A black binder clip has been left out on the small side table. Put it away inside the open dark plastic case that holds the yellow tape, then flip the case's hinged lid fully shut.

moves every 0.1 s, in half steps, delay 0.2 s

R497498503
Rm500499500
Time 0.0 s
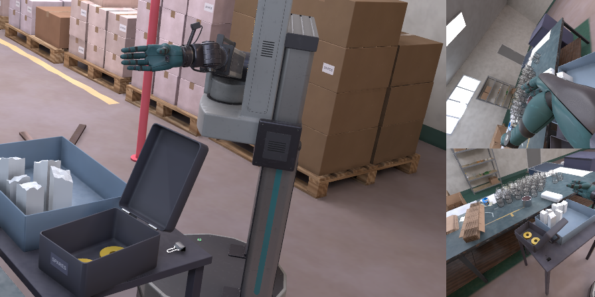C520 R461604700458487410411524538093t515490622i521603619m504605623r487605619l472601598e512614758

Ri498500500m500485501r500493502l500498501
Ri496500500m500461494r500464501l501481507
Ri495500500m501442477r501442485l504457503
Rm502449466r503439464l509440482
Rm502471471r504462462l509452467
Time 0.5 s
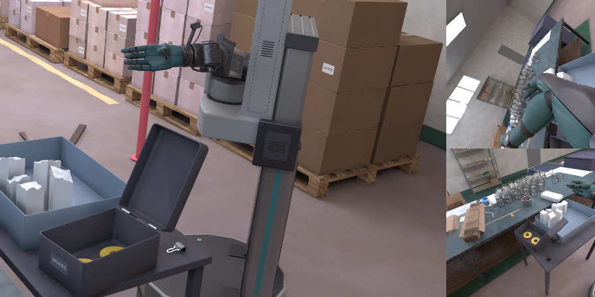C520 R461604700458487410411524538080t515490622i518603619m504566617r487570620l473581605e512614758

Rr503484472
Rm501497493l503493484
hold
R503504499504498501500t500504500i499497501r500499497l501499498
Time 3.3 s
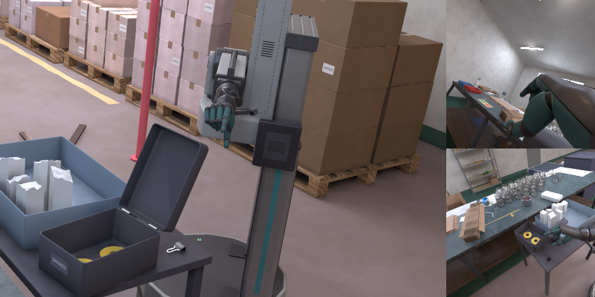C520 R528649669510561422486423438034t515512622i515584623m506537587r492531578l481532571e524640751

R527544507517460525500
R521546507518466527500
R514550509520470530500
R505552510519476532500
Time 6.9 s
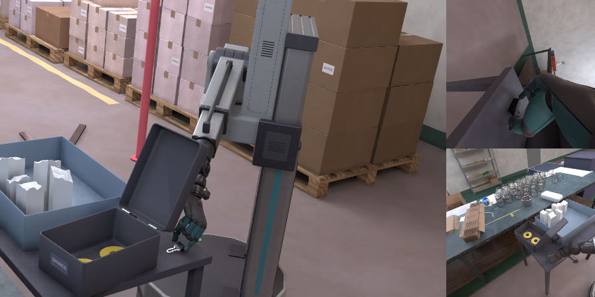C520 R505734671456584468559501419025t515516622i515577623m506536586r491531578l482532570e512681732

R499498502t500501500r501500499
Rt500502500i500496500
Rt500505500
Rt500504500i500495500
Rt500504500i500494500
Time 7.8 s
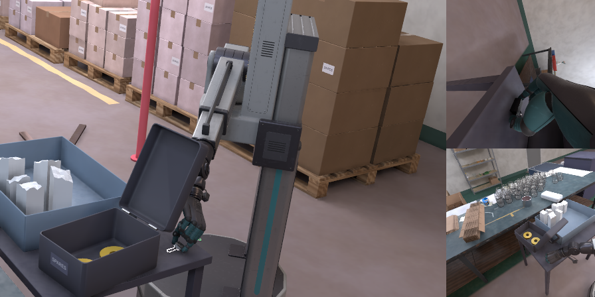C520 R505734671456584468559501419016t515522622i515570623m506536587r492532578l482533570e512681731

Rt500504499i500496499
Rt501511497i501490498m500499497r500499497l501499498
Rt502518494i502484496m500498496r500499496l501499496
Rt502519494i503482496m500498496r500499496
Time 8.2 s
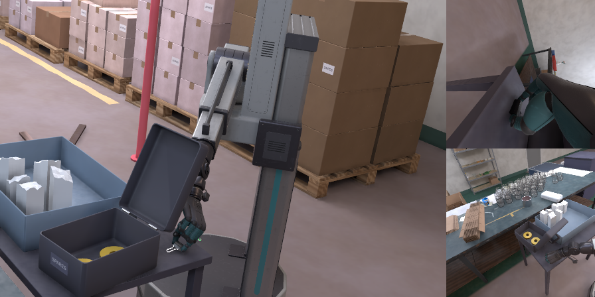C520 R505734671456584468559501419014t515523622i515567623m506536586r492532578l482533570e512681731

Ri503481496m500498496r500499496l502499496
Rt501517495m500498496r500499496l502500496
Rm500499496r500499496l501500496
Ri502483496m500499496r500499496l501499496
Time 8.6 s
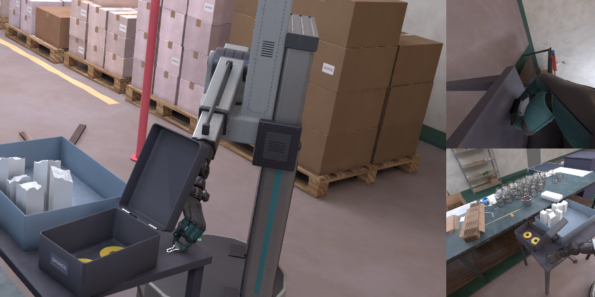C520 R505734671456584468559501419010t515525622i516566623m506534581r492530574l483531565e512681731

Rm500499496r500499496l500499496
R501488503m500499496r500499496l500500496
R506470506498498499500m500499496r500499496
R520446504498496499500m500499496r500499496
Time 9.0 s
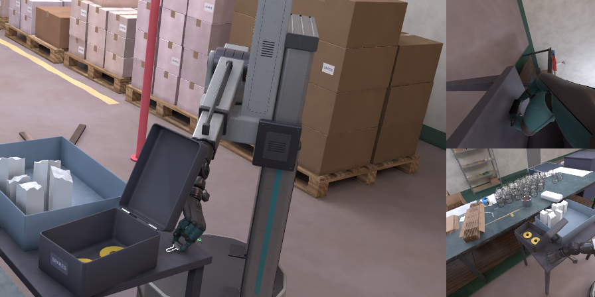C520 R505734671456584468559501419010t515523622i515565623m507532577r492529569l484530560e512680732

R535424497497494501500
R547406486496494501500m500500497r500500497l500500499
R556394476494494500500
R559390467494492500500
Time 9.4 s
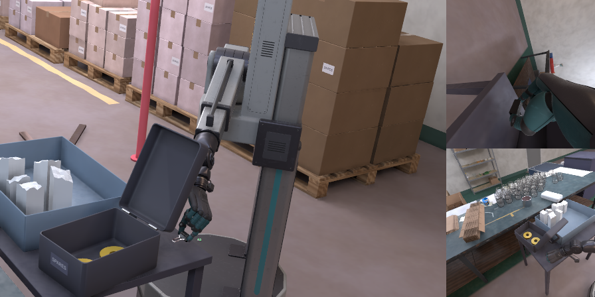C520 R511721670457583465562500421010t515523622i515565623m507531572r492528566l483531557e517668732

R557392460494492500500
R550392456492494497500
R540396454492496497500
R523400451492498497500
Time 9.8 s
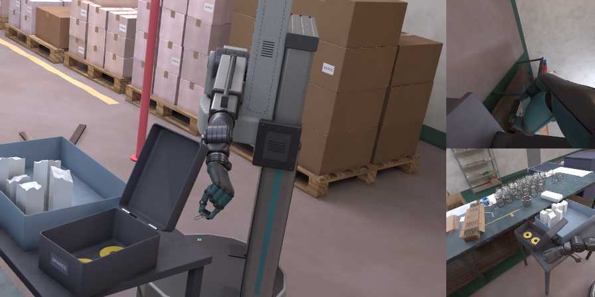C520 R524697662458581460566496425010t515523622i515565623m507532571r492528564l483531556e526650726

R505402447491502495500
R481406443489506494500
R454410441487510496500
R432418444487512496500
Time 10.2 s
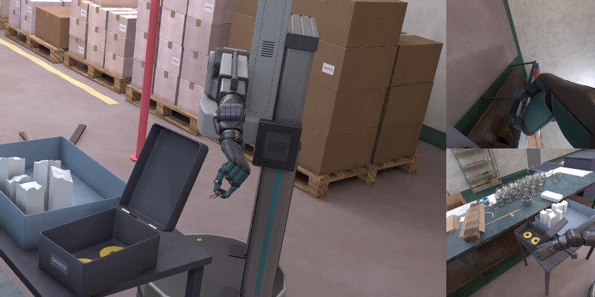C520 R528675650460580455565490425010t515523622i515565623m507532571r492528564l483531556e527634716

R417432452489514496500
R404444460489516494500
R390456470489516494500
R380466479491516495500
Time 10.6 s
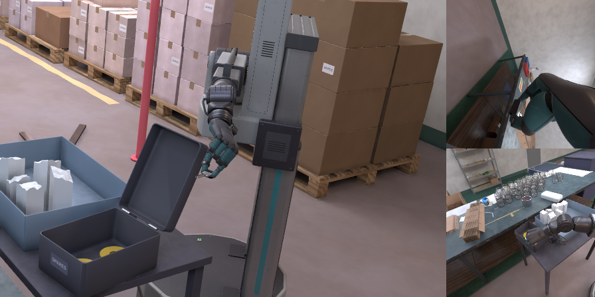C520 R513659638459578453557482420010t515523622i515565623m507532571r492528564l483531556e515624707

R374476486492516493500
R374488492492516491500
R378502500494516487500
R384518508496514486500
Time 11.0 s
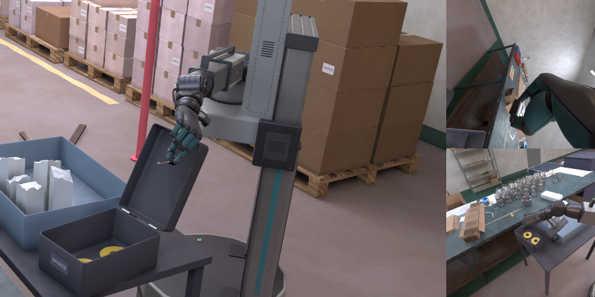C520 R487652633458578453546474415010t515523622i515565623m507532571r492528564l483531556e495621704

R390534514499512485500
R403550519502510482500
R418570524505508478500
R433586524508508475500
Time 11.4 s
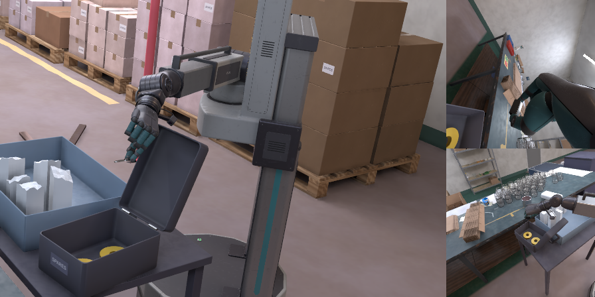C520 R462658634463582456534468412010t515523622i515565623m507532571r492528564l483531556e474627705

R448598523515508473500
R465602516522508471500
R480602508528510473500
R488598504531510477500
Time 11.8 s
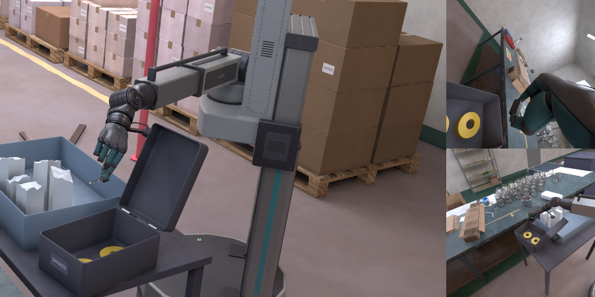C520 R450678639477591466523471407010t515523622i515565623m507532571r492528564l483531556e461641704

R493588502530510480500
R497570501526508485500
R499548502518506491500
R499526504509504497500
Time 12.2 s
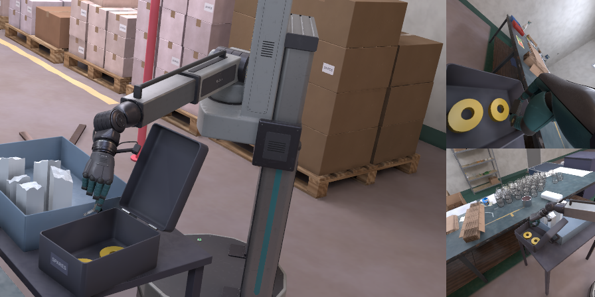C520 R448700640491599488512489401010t515523622i515565623m507532571r492528564l483531556e456651696

R499510504504502499500
hold
hold
R499516502501500496500
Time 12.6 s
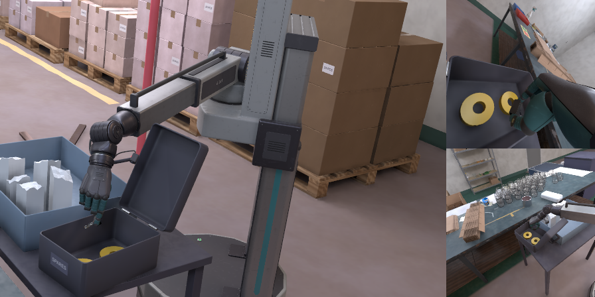C520 R449705641494600495509496401010t515523622i515565623m507532571r492528564l483531556e456654694

R498540506504500493500
R497562508508500496500
R497574509511500499500
R496568507508502503500
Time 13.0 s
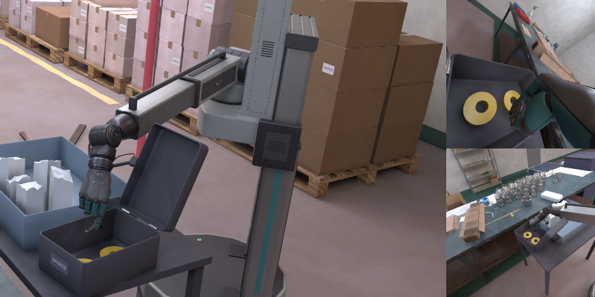C520 R449711641497600498509498400010t515523622i515565623m507532571r492528564l483531556e454660693

R496558505505502504500
R498542506
R499530504502500501500t502514496i502488497m500501499
R497514501t501505499i501496499m500500499
